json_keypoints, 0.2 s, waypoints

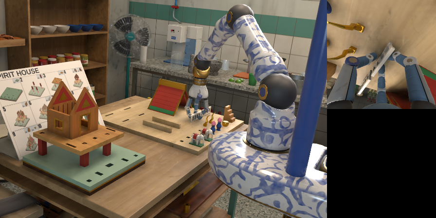R 481 -326 41, 1 -1 -100, 100 -1 1, 25, tips 0 -20 147, 18 10 146, -18 10 147. Base. Camera -197 1079 555, 49 -81 -30, -84 -54 8
{"arm": {"points": [479.3, -325.6, 160.6, 458.2, -326.2, 40.4, 503.2, -326.5, 40.9], "thumb": [0.0, -20.1, 146.9], "index": [18.1, 10.4, 146.5], "middle": [-17.7, 10.2, 146.8]}, "base": [0.0, 0.0, 0.000]}

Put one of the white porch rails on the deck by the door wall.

{"arm": {"points": [479.4, -325.6, 160.8, 462.8, -326.2, 40.6, 498.7, -326.5, 41.0], "thumb": [0.0, -14.2, 146.9], "index": [14.2, 8.5, 146.4], "middle": [-12.7, 7.2, 146.8]}}
